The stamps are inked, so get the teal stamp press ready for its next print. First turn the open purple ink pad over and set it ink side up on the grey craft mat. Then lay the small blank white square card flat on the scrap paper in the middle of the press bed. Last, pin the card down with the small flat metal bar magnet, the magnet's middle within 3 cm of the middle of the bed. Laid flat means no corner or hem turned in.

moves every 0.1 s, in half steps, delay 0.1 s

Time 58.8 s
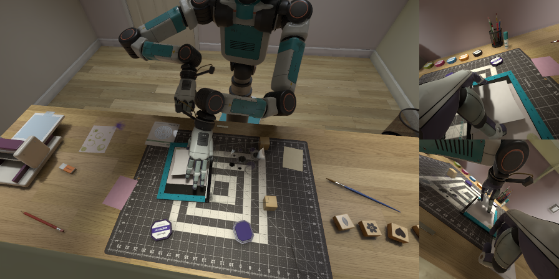C553 R478644385497597477488477403006t517530604i518566605m507536586r491531578l481532571e411610463 L479649333463593501490495599093t515504622i522394618m504351598r483358592l475447606e564636390

L498532502
L500524502
L502516500
hold
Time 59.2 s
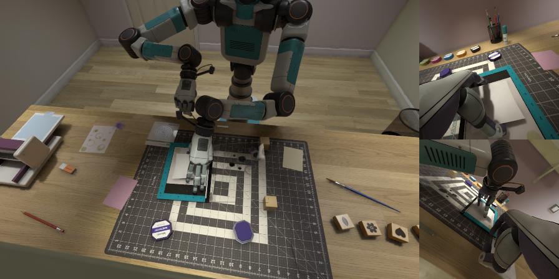C553 R478644385497597477488477403006t517530604i518566605m507536586r491531578l481532571e411610463 L479655333463593501491495599093t515504622i522394618m504351598r483358592l475447606e565638392

hold
L500498500
hold
L502498500
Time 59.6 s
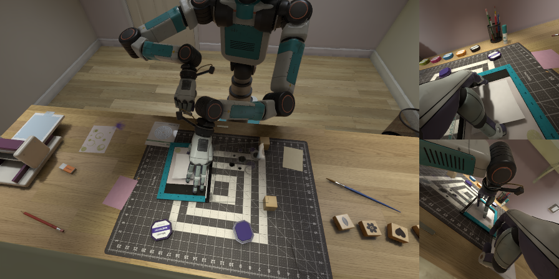C553 R478644385497597477488477403006t517530604i518566605m507536586r491531578l481532571e411610463 L479655333463593501491495599093t515504622i522394618m504351598r483358592l475447606e565638392

hold
L502498500
L502498500
hold
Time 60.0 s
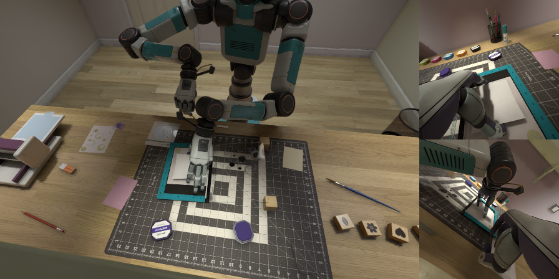C553 R478644385497597477488477403006t517530604i518566605m507536586r491531578l481532571e411610463 L479655332463593501490496599093t515504622i522394618m504351598r483358592l475447606e565638392

hold
hold
Lt499506500i500492497
Lt500509499
Lt502508499
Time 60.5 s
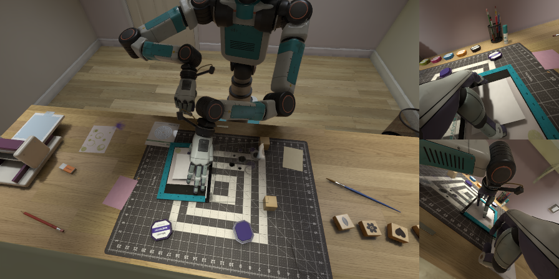C553 R478644385497597477488477403006t517530604i518566605m507536586r491531578l481532571e411610463 L479655332463593501490496599093t514509622i522388616m504351598r483358592l475447606e565638392

Lt502505499
hold
hold
L498498502
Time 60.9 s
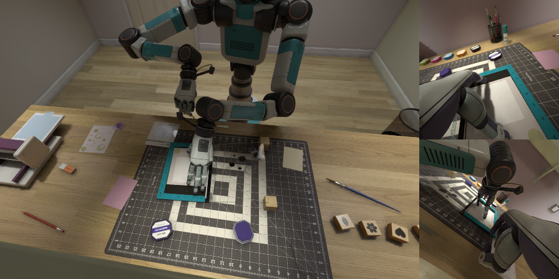C553 R478644384497597477488477403006t517530604i518566605m507536586r491531578l481532571e411610463 L480655332463593501490495599093t516514621i522387615m504351598r483358592l475447606e565638392

hold
L500500500
L498500500
hold
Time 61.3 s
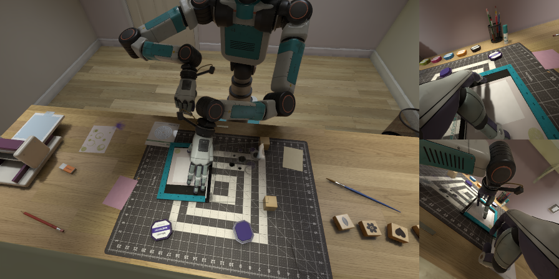C553 R478644385497597477488477403006t517530604i518566605m507536586r491531578l481532571e411610463 L479655332463593501491495599093t516515621i522387615m504351598r483358592l475447606e565638392

hold
L500484500
L502468502
L504454502498498500500
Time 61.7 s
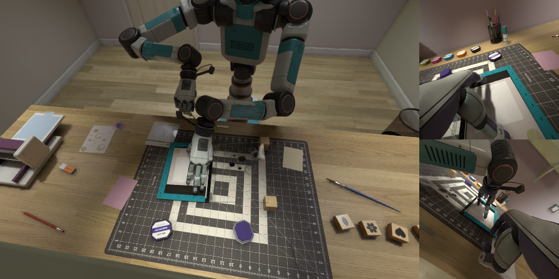C553 R478644385497597477488477403006t517530604i518566605m507536586r491531578l481532571e411610463 L479652333463593501491496599093t516515621i522387615m504351598r483358592l475447606e564637391

L504448502e499478484
L512440501498500498500
R504500500 L526436502496498496500
R518502500504500500500e508498479 L551442503489496495500e546472474
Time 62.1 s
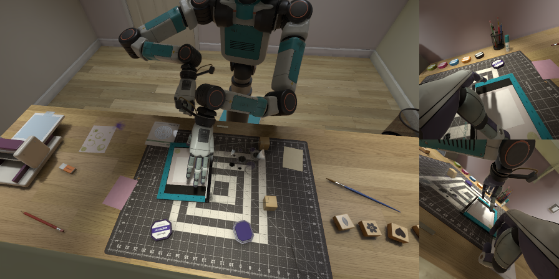C553 R478644385497597477488477403006t517530604i518566605m507536586r491531578l481532571e412610463 L482639333464593498489498599093t516515621i522387615m504351598r483358592l475447606e565632388

R534504501508500499500e516500460 L575456505485496493500e572478475
R548504500510500499500 L595472503485496491500e581496489
R554508501514500499500 L601482505485496489500e584506498
R560510498516500499500 L603484505483496490500e587506504
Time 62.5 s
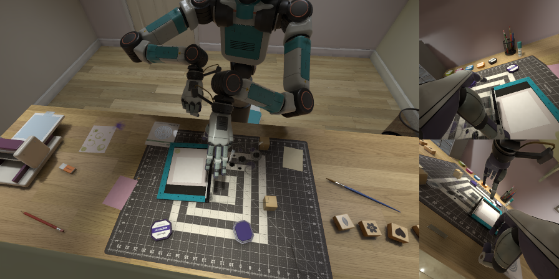C553 R488645385498599485488485402006t517530604i518566605m507536586r491531578l481532571e417612452 L501632333470594486486511598093t516515621i522387615m504351598r483358592l475447606e582630385

R568510498516500499500 L605484506483494492500e589504508
R570510502516500499500 L601484507485494491500
R564512500516500499500 L597484505485496489500
R554520495512500499500 L591488504485496491500
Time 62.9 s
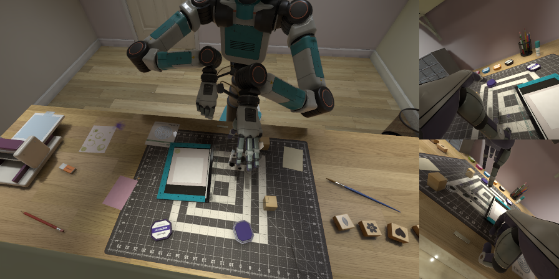C553 R502648385500600497487497401006t517530604i518566605m507536586r491531578l481532571e428615438 L523629334477593473484524596093t516515621i522387615m504351598r483358592l475447606e601631387

R544526494510498499500 L581490505487496493500
R530528495 L569488504489496493500
R518526494504500500500 L558490503489496493500e556484517
R508516497 L547492504491498495500
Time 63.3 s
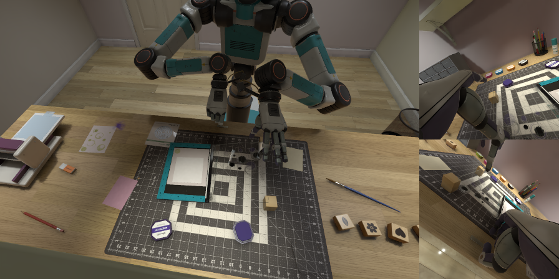C553 R509654384500600503488503401006t517530604i518566605m507536586r491531578l481532571e434619434 L539627334483591464482534593093t516515621i522387615m504351598r483358592l475447606e615629392

L536494503494498497500
L518498502
hold
L500498500
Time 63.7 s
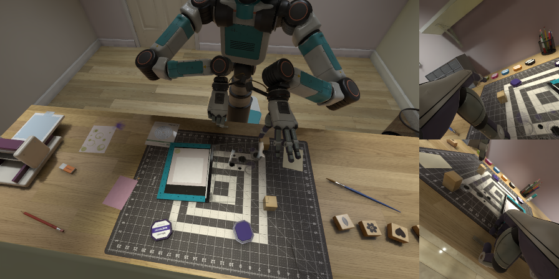C553 R509655384500600503488503401006t517530604i518566605m507536586r491531578l481532571e434619434 L544626334484591461482536591093t516515621i522387615m504351598r483358592l475447606e620628394

hold
R500500502
R500512500
R500526500
R500530500
R500528500e499508506
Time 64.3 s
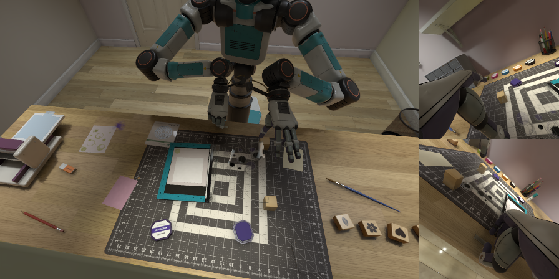C553 R509658384500600503488503401006t517530604i518566605m507536586r491531578l481532571e434621435 L544626334484591461482536591093t516515621i522387615m504351598r483358592l475447606e620628393

R500524500e498506504
R500518500
hold
R500504500 L500500500
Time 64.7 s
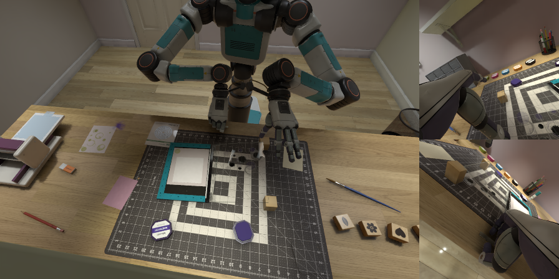C553 R510663384500600503488503401005t517530604i518565604m507536586r491531578l481532571e434622435 L544626334484591461482536591093t516515621i522387615m504351598r483358592l475447606e620628394

L498500498
hold
Rt500502500i499500501
R500502502t500505500i500497501
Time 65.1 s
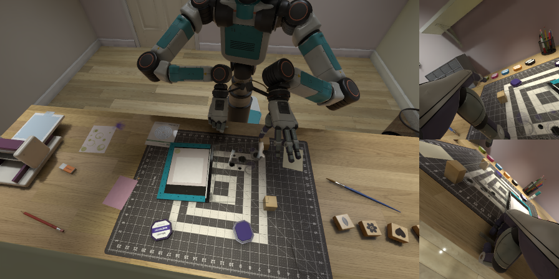C553 R509663383500600502488502401005t517530604i518564604m507536586r491531578l481532571e434622435 L544626334484591461482536591093t516515621i522387615m504351598r483358592l475447606e620628393

Ri500497501
Rt500504500i500496500
Ri500496500
Rt500502500i500496500
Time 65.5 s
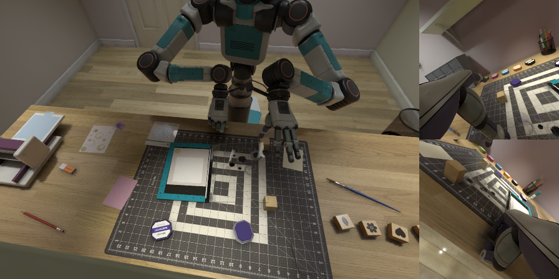C553 R509663383500600502488502401000t517535604i519561604m507536586r491531578l481532571e434622435 L544626334484591461482536591093t516515621i522387615m504351598r483358592l475447606e620628393

Rt500502500i500496500
Rt500503500i500496500
Rt500503500i500496499
Rt500500499i500499499l501501500
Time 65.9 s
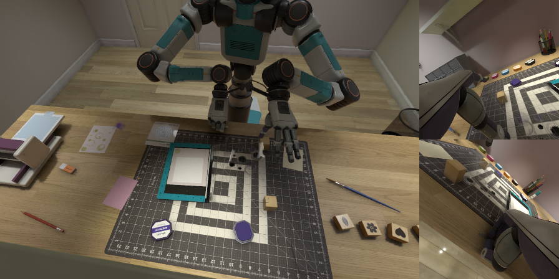C553 R509663383500600503488503401000t517537604i519556604m507536586r491531578l481532571e434622435 L544626334484591461482536591093t516515621i522387615m504351598r483358592l475447606e620628393

Rt501502498i501497498m500499497r500499497l501500498
Rm500498496r500499496l502499496
Rt501504498i501496498m500498496r500499496
Rm500498496r500499496l502499496
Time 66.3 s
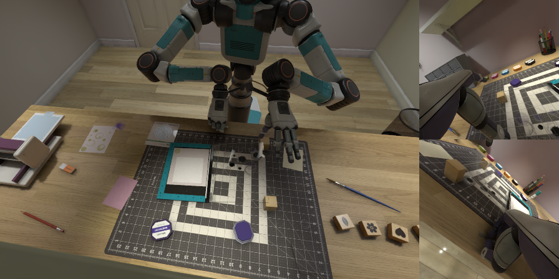C553 R509663384500600503488503401000t518537604i520556603m507535583r492531575l482531568e434622436 L544626334484591461482536591093t516515621i522387615m504351598r483358592l475447606e620628393

Rm500498496r500499496l502500496
Rm500499496r500499496l501500496
Rm500499496r500499496l501500497
Rm500499496r500499496l501500497
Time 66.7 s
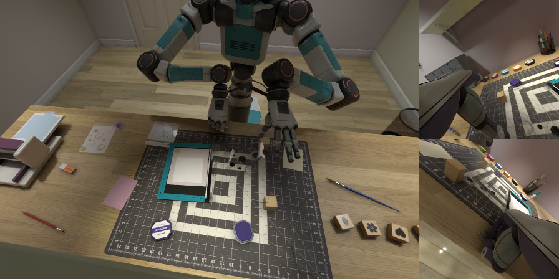C553 R509663384500600503488503401000t518537604i520556603m507533578r492529571l483531562e434622436 L544626334484591461482536591093t516515621i522387615m504351598r483358592l475447606e620628393

R502492500m500500496r500499496
R502486500
R502480500
R498480502m500500498r500500497 L498498502
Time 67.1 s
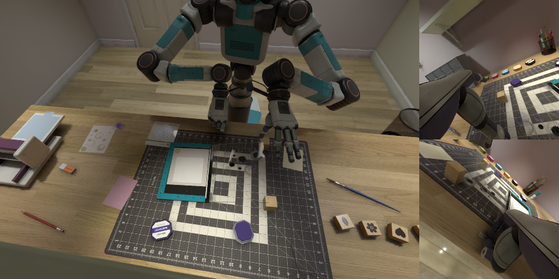C553 R510661384500600503488503401000t518537604i520556603m507533574r492528568l483530560e434622435 L544626334484591461482536591093t516515621i522387615m504351598r483358592l475447606e620628394

R498478502
R500478500
R502486500 L500500500
R500494500
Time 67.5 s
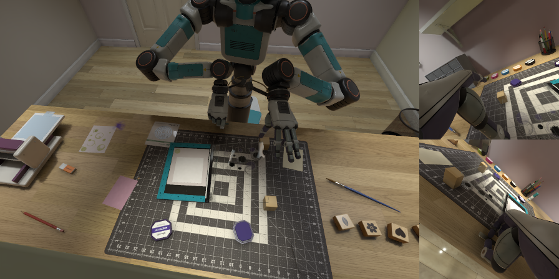C553 R509657384500600503488503401000t518537604i520556603m507533572r492528567l483531559e434620434 L544626334484591461482536591093t516515621i522387615m504351598r483358592l475447606e620628393

hold
hold
hold
L500498500
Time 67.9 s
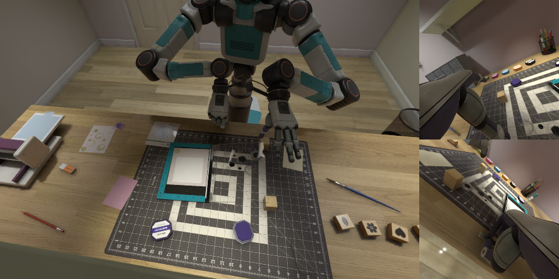C553 R510657384500600503488503401000t518537604i520556603m507533572r492528567l483531559e434620434 L544626334484591461482536591093t516515621i522387615m504351598r483358592l475447606e620628394

R496492496 L498500500
R493478491 L498498500
R488466481
R483464473
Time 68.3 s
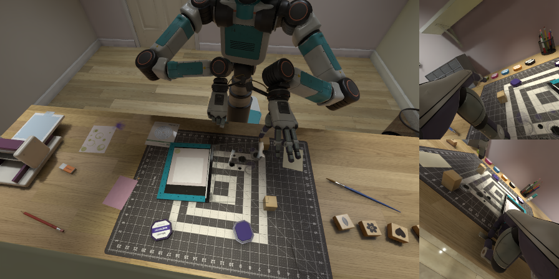C553 R508654382500600503488503401000t518537604i520556603m507533572r492528567l483531559e434618433 L544626334484591461482536591093t516515621i522387615m504351598r483358592l475447606e620628393

R479470464e489472495
R472480454
R469490447
R464496441
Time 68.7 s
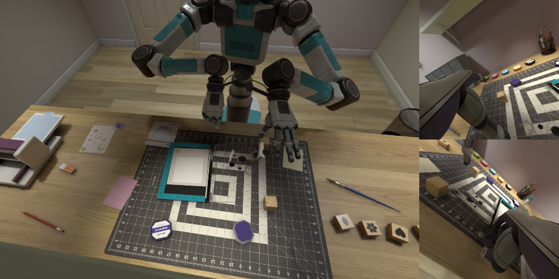C553 R503648373500600503488503401000t518537604i520556603m507533572r492528567l483531559e432613433 L544626334484591461482536591093t516515621i522387615m504351598r483358592l475447606e620628393

R460498433
R455500428
R455500426e501486494
R455498428e505484489
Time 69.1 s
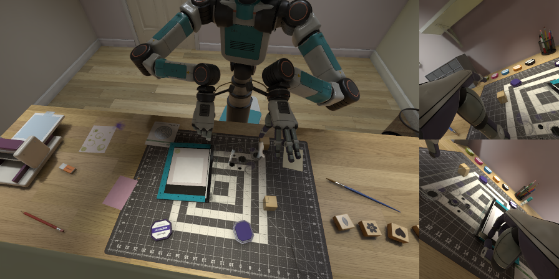C553 R494649358500600503488503401000t518537604i520556603m507533572r492528567l483531559e432611432 L544626334484591461482536591093t516515621i522387615m504351598r483358592l475447606e620628393

R458498432e507488489
R460498435e511492487
R462500437e513492485
R469500443
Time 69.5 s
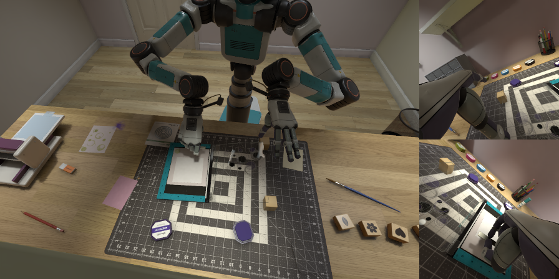C553 R484648343500600503488503401000t518537604i520556603m507533572r492528567l483531559e434608429 L544626334484591461482536591093t516515621i522387615m504351598r483358592l475447606e620628394

R473506450
R476516460
R482526474
R489532485
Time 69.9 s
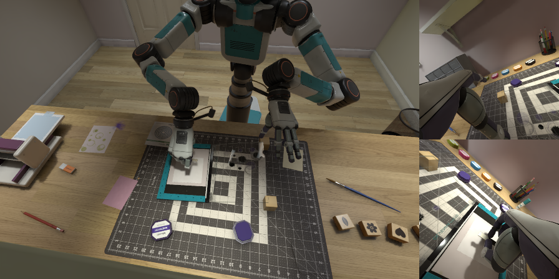C553 R479651333500600503488503401000t518537604i520556603m507533572r492528567l483531559e438609426 L544626334484591461482536591093t516515621i522387615m504351598r483358592l475447606e620628393

R493532493
R496528496
R498522498
R500516500
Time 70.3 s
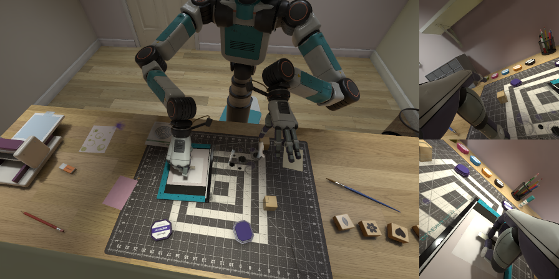C553 R477658331500600503488503401000t518537604i520556603m507533572r492528567l483531559e439612426 L544626334484591461482536591093t516515621i522387615m504351598r483358592l475447606e620628393

R500510500
R500504502
hold
hold
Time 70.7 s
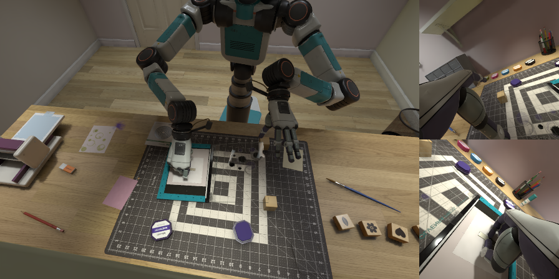C553 R477660331500600503488503401000t518537604i520556603m507533572r492528567l483531559e439613426 L544626334484591461482536591093t516515621i522387615m504351598r483358592l475447606e620628393

hold
R500498500t500502498i500498499r500500499l500501500
Rt501500500i500499500r500500499l500500499
R500500500t500499500i500501500r500500501l500499500 L500500500
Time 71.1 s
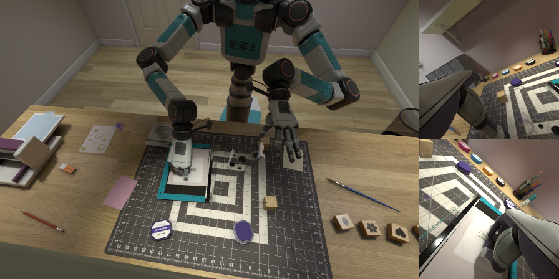C553 R478660331500600503488503401000t518537604i520556603m507533572r492528567l483531559e439613426 L544626334484591461482536591093t516515621i522387615m504351598r483358592l475447606e620628394

R498498502r500500501l500500501 L498500498
R498498502t500498500i500502500
Rt500496501i499505501m500501506r500500503l500500502 L498498500
Rt500496500i499506502m500502509l500499505 L500498502
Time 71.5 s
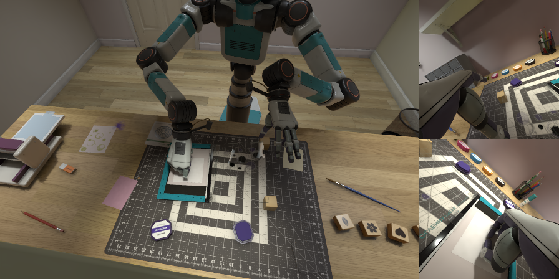C553 R477660331500600503488503401000t518536604i520557603m507533572r492528568l483531559e439613426 L544626334484591461482536591093t516515621i522387615m504351598r483358592l475447606e620628393

Rm500503509r499500503l500501508
Rt499499499m499502507r499503506
Rm499502506r499502505
Rm500501503r500502504
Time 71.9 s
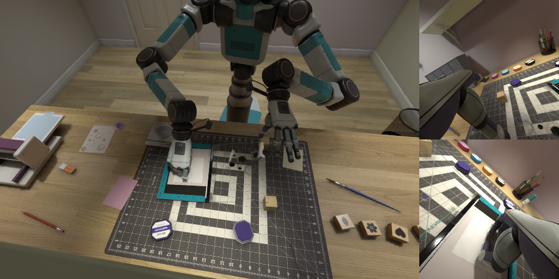C553 R477660331500600503488503401001t518532604i519563605m506535583r492530574l482531566e439613426 L544626334484591461482536591093t516515621i522387615m504351598r483358592l475447606e620628393

Rm500501502l500501502
Rr500501502l500501502
Rm500500501l500501503
Rm500500501
R502496500t500497500i499503500
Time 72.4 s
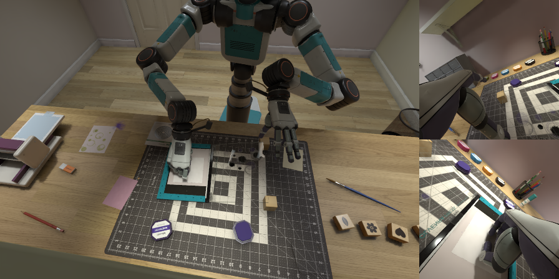C553 R477660331500600503488503401002t517532604i519563605m506536586r492532578l482532570e439613426 L544626334484591461482536591093t516515621i522387615m504351598r483358592l475447606e620628393

R502490500t500493500i499507500
R500478502t500491502i498510500
R500468502t499490503i498511500 L500498502
R500462500t498490503i498511501e494476497
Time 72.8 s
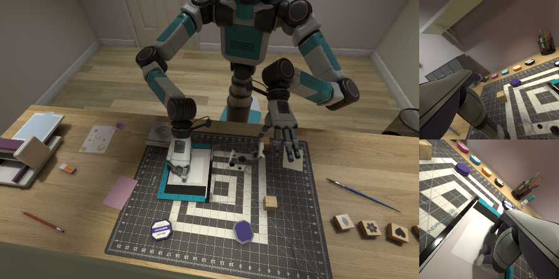C553 R477656331500600503488503401017t517523606i517573605m506536587r492532579l482532570e438611426 L544626334484591461482536591093t516515621i522387615m504351598r483358592l475447606e620628393

R502454500498500500500 L502500500
R503448506494500501500
R501450516486500501500
R500456524478500502500
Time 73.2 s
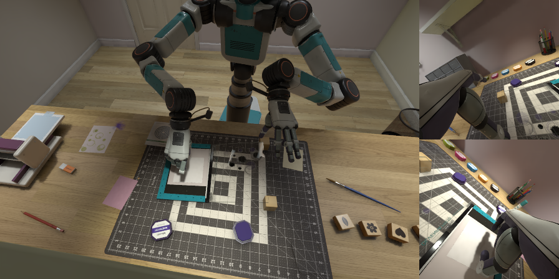C553 R477646332500600497488497401027t515516607i516580606m506536587r492532579l482532570e435607427 L544626334484591461482536591093t516515621i522387615m504351598r483358592l475447606e620628393

R501460528472500501500
R503464528470500501500 L500498500
R501466528472502503500
R502470526476500502500
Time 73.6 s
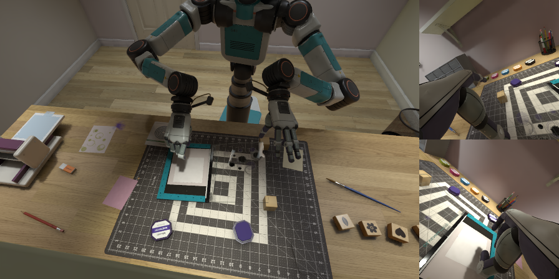C553 R478637337498597476488476404027t515516607i516580606m506536587r492532579l482532570e428609435 L544626334484591461482536591093t516515621i522387615m504351598r483358592l475447606e620628393

R502474522478500502500
R502480518482500502500
R501484514486500501500e488500517
R501486510490500501500
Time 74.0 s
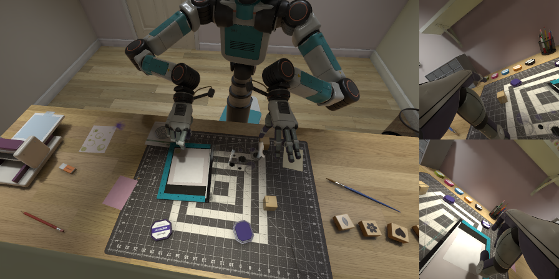C553 R478633341497593463488463408027t515516607i516580606m506536587r492532579l482532570e424610440 L544626334484591461482536591093t516515621i522387615m504351598r483358592l475447606e620628393

hold
L500500502
hold
L498500500
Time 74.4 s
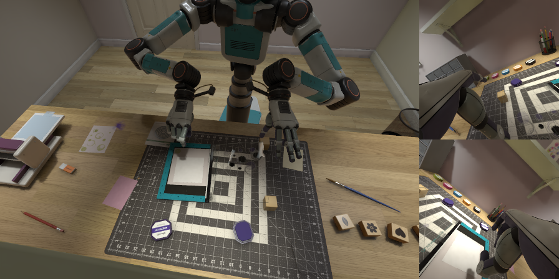C553 R478632341497592461488461409027t515516607i516580606m506536587r492532579l482532570e424610441 L544626334485591461482536591093t516515621i522387615m504351598r483358592l475447606e620628394

L498498500
hold
R496500500
hold
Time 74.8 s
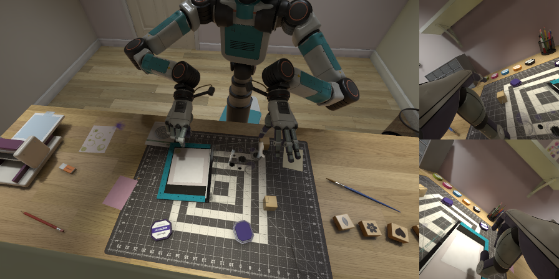C553 R478632341497592461488461409027t515516607i516580606m506536587r492532579l482532570e424610441 L544626334484591461482536591093t516515621i522387615m504351598r483358592l475447606e620628394

hold
R502498500
hold
hold
hold
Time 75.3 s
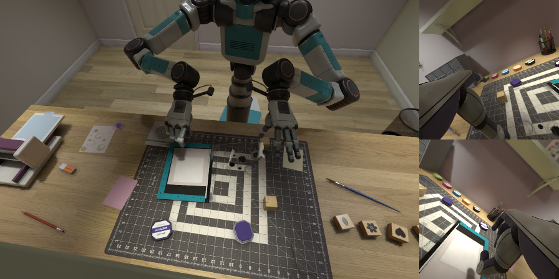C553 R477632341497592461488461409027t515516607i516580606m506536587r492532579l482532570e424610441 L544626334484591461482536591093t516515621i522387615m504351598r483358592l475447606e620628394

hold
hold
R500498502 L500498502
hold
